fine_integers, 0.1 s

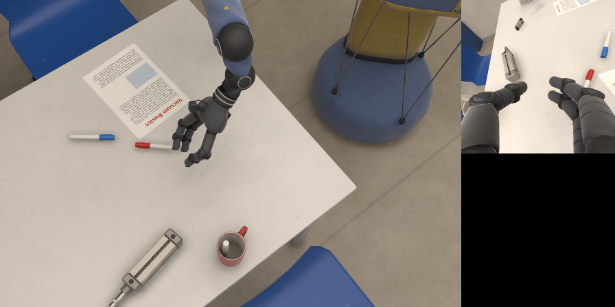R 809 -724 166, 58 -45 -68, -79 -50 -35, 40, tips 0 -32 177, 15 30 178, -15 31 178. Camera 1332 -573 1421, -39 -2 -92, -13 99 3
80874,-72385,16565,23565,-15409,12331,4038,0,-3234,17684,1517,3034,17833,-1517,3074,17822

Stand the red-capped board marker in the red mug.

76859,-75428,13381,24388,-10358,11322,4032,0,-3242,17681,1517,2995,17847,-1517,3073,17817
